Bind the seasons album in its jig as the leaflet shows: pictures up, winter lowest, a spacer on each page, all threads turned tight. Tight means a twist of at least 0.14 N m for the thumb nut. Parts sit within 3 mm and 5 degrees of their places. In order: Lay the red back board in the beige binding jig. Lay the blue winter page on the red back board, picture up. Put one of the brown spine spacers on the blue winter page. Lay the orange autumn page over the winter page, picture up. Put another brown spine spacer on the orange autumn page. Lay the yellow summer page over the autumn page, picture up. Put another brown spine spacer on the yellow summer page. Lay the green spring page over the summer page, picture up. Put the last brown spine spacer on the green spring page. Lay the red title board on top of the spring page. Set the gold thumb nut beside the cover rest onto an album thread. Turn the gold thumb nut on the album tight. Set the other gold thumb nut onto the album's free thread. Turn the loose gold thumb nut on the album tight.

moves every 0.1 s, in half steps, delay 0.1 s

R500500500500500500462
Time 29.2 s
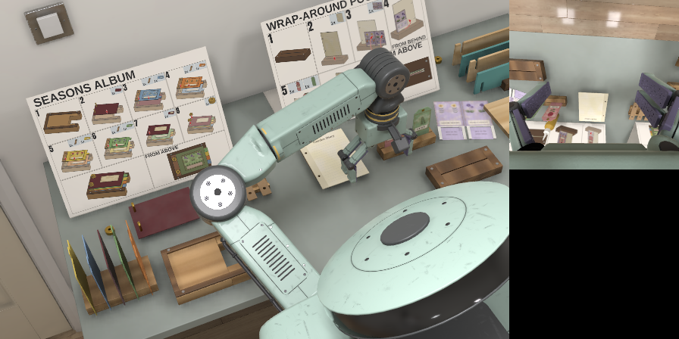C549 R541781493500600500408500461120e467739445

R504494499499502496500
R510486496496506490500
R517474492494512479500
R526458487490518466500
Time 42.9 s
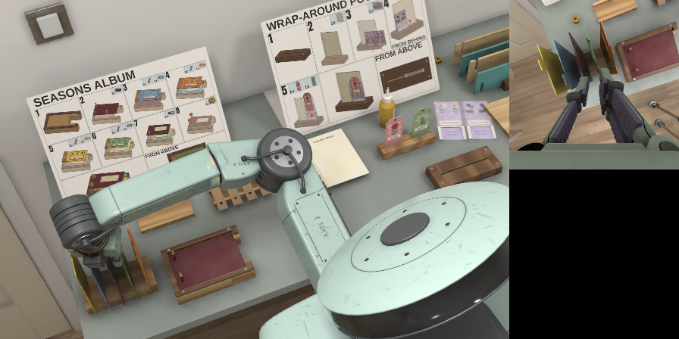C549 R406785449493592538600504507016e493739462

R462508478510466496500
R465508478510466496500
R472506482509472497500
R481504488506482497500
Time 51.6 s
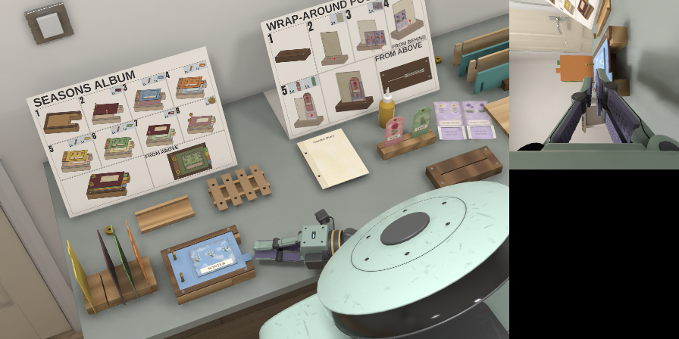C549 R479816472403521515521598498005e547863397

R494462517485516481500
R492456518482520478500
R489456521481522477500
R487460524481522480540
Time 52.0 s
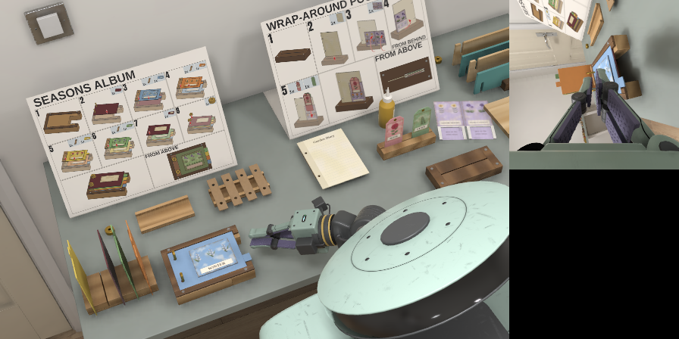C549 R477808475410538523535592484005e569850415

R482474531479522478540
R479488536479520478540
R477498543481520477540
R476502545481522477540
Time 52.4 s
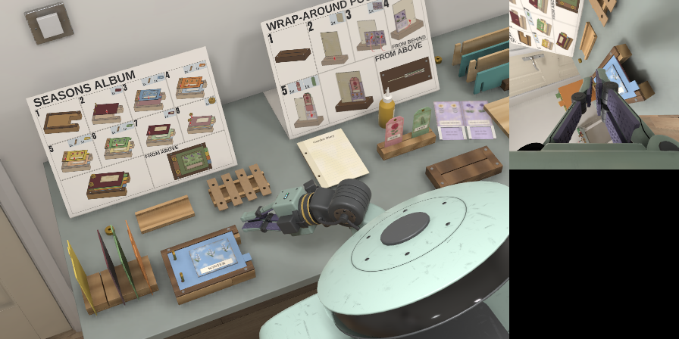C549 R473803482422556528546581464005e576832437

R477502543481522477540
R477502543481520477540
R477502543480520475540
R476502545480520475540
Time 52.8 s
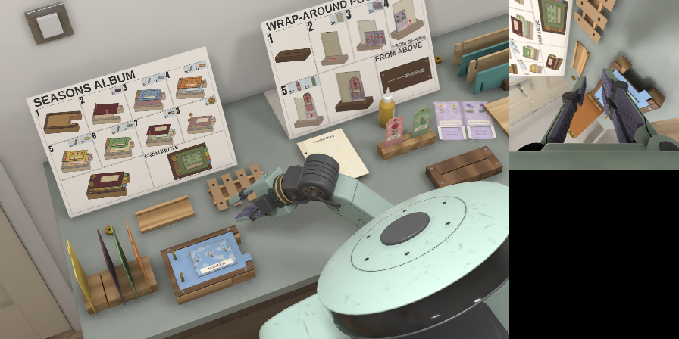C549 R468804491438573529552566446034e571815454

R476500542481520477540
R476500542481520477540
R476502542480520475540
R477502543481522474540e446424545
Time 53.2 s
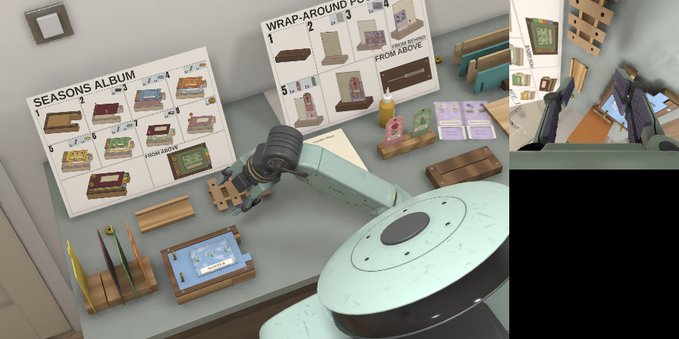C549 R463804501456586525553547430069e561800467

R476508542481522474537e451416538
R478516540481520477500e450418531
R479532542481520477500e448430524
R477548543481520477500e437452521
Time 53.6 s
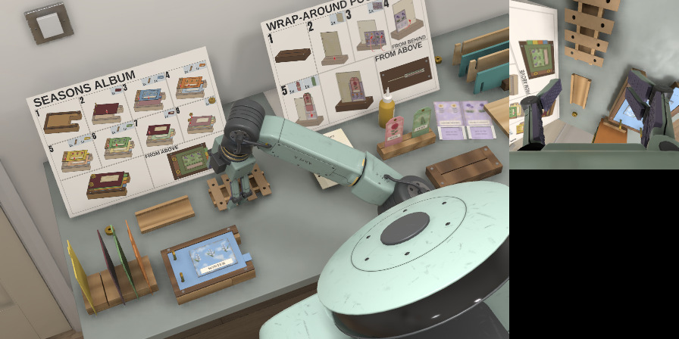C549 R458807510477596516548526416105e549783474

R476558542481520477500
R476564542481520477500
R481554535485516481500e430478511
R487540524489512486500e452478504
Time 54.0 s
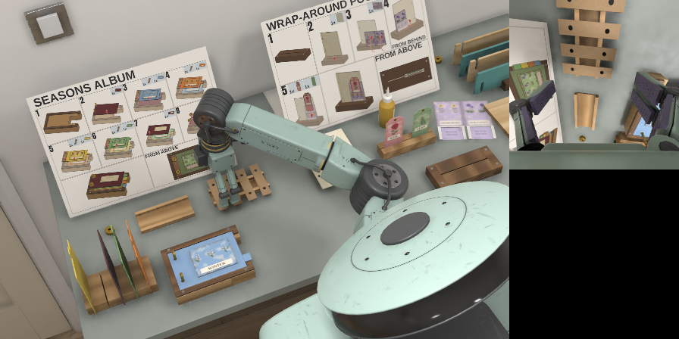C549 R454819518495600503538505408111e534778477

R494520514496506493500e474486502
R497508506500502497500
hold
hold
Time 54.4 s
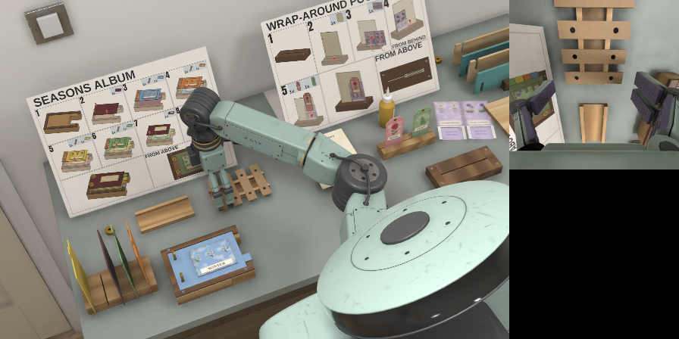C549 R452822521500600500534500406111e530776477

R499510499
R499522499
R500532500
R500534500
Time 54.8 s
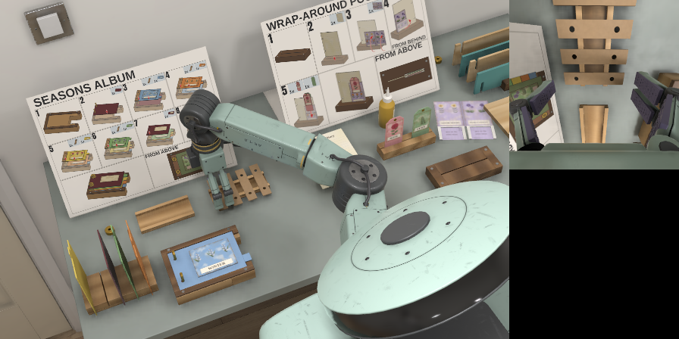C549 R452825521500600500534500406111e530778477

R499528499
R499516499
R500506500
hold
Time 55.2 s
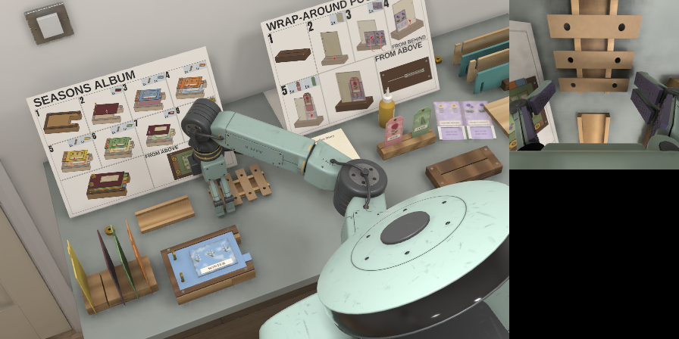C549 R452830521500600500534500406111e530780477

R500500500500500500480
R500500500
hold
hold
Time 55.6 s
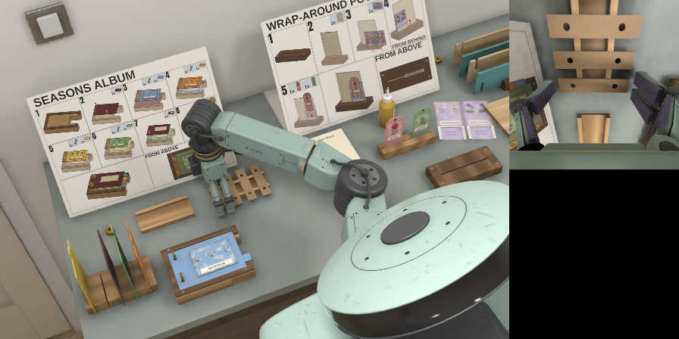C549 R452830521500600500534500406104e530780477

hold
hold
hold
hold
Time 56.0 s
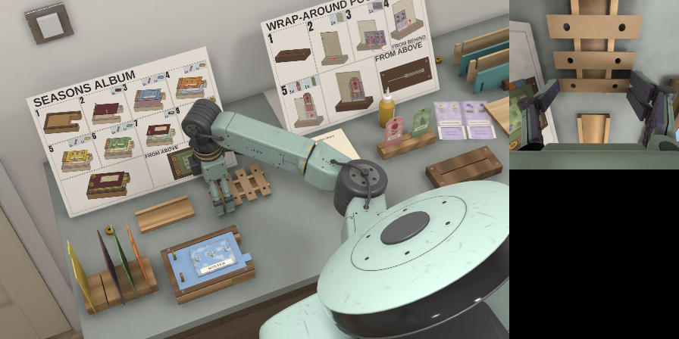C549 R452830521500600500534500406100e530780477

R500486497
R497468491
R491444476
R486430459e500458500
R480422444e503434497
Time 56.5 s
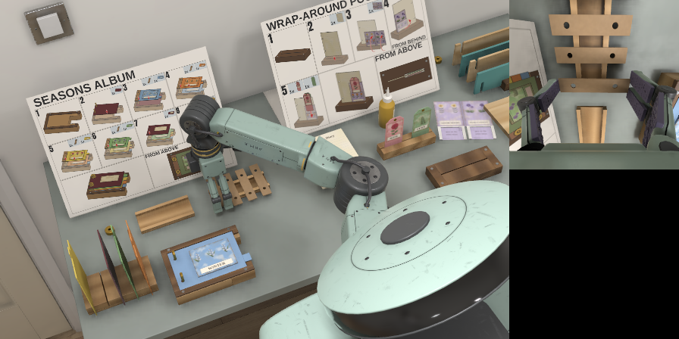C549 R451822517500600501534501406100e531775477

R478424433e503422494
R477440423e502432493
R473458416e500440492
R469480409e496458493
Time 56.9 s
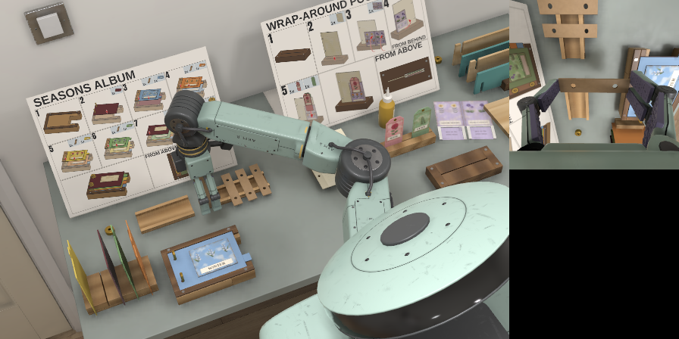C549 R446808503500600501534501406100e531760476

R466492400
R466500400
R466502400
R470504410
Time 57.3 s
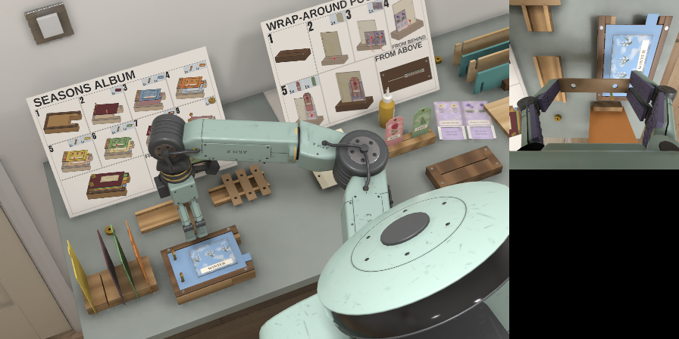C549 R439806482500600501534501406100e528756475

R471508417
R481510441
R488510464
R495506486
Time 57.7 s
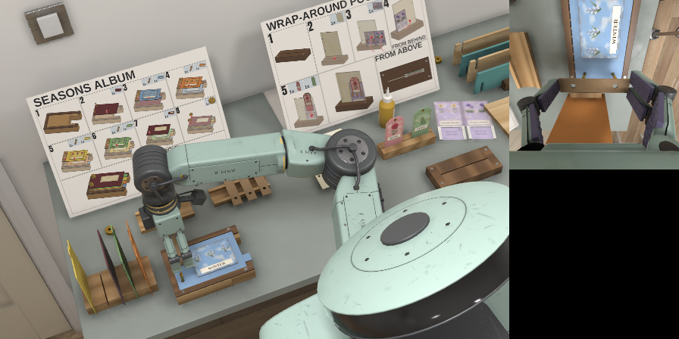C549 R434808467500600501534501406100e524756475

R497502494
hold
hold
R501510501
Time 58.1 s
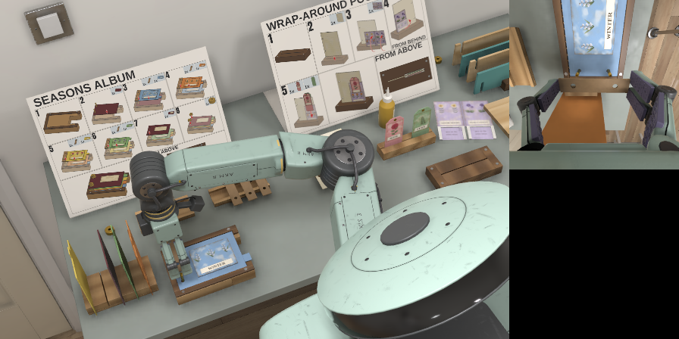C549 R434808466500600500534500406100e523756475

R501524501
R499536501
R500538500
R500534500
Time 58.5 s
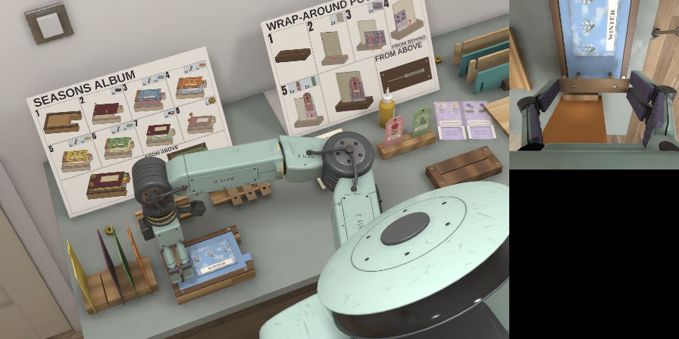C549 R434815466500600500534500406100e523759475

R501528501
R500530500
R500532500
R500528500
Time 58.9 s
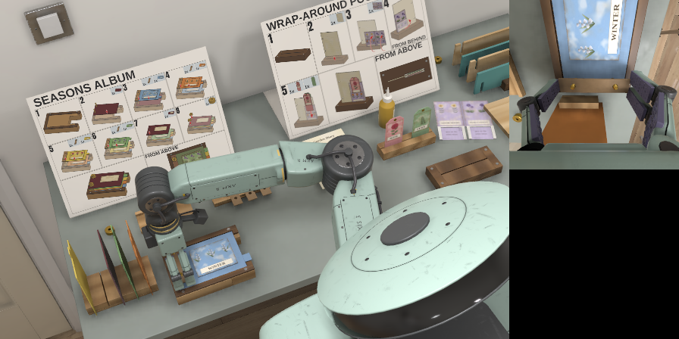C549 R434821466500600500534500406100e524762476

R500518500
hold
hold
R500500500
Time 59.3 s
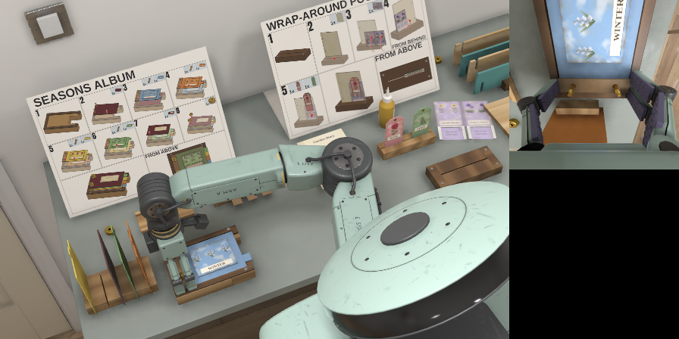C549 R434824466500600500534500406100e524763476

hold
R500500500500498500510
R500500500500498500506
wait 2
R500496500
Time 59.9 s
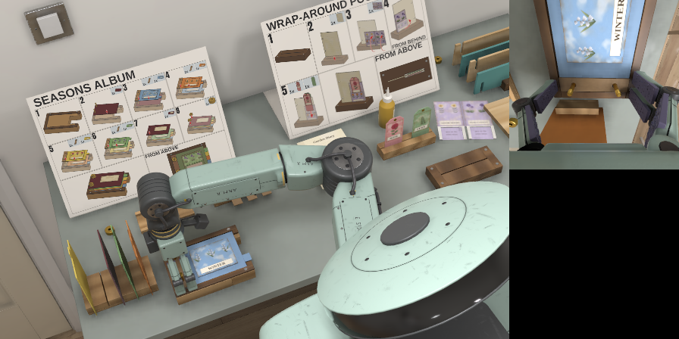C549 R434824466500600500535500406106e524763476

R500482500e503498500
R500462500e501490499
R500440500503494500500
R499424499504488499460
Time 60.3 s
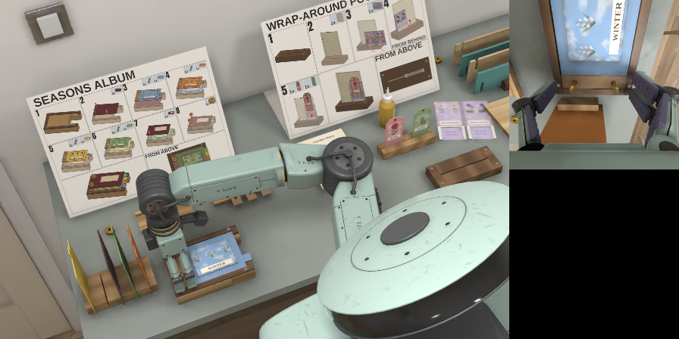C549 R434818466500600500536500407106e524760476

R497426497507478496460
R496436496509470495460
R496440496510466493460
R496438496511464495460
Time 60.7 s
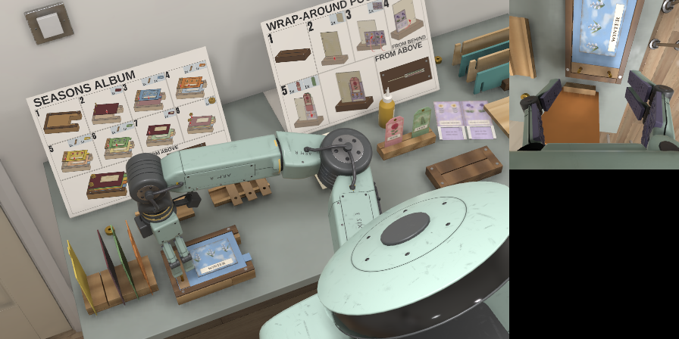C549 R433803465502600506552504414088e521751474

R496442496511464495460
R493446496511464495460
R490458493511466495460
R490472490511466495460
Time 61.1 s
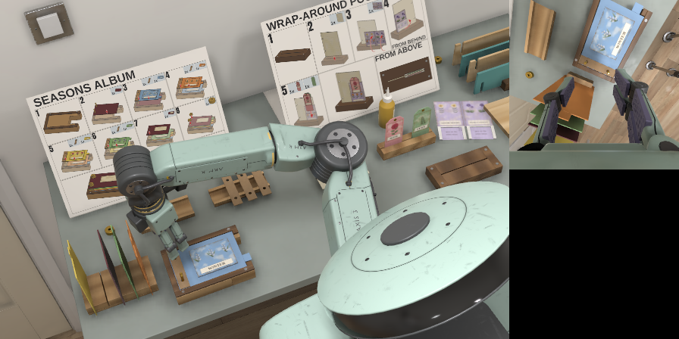C549 R432791464503599515572508431052e518745471

R488482487510464493500e482492495
R486488485510464493500e480496497
R485490487511466495500
R486490485511466495500
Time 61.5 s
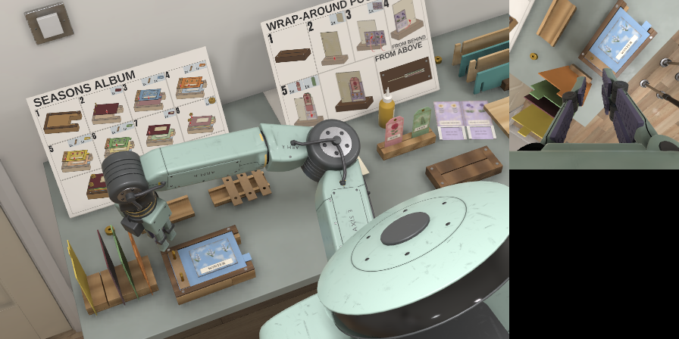C549 R430788462502597523588509453017e514743470

R486490485511464495500
R486490485510464496500
R485490487510464496500
R486492485511466495500
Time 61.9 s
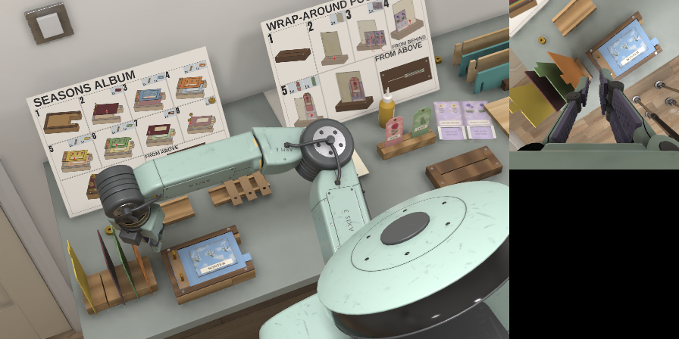C549 R426785459498595531597509478016e512741469

R486498485511466495500
R486502485511464495500
R486506485510464493500
R483506485510464493500
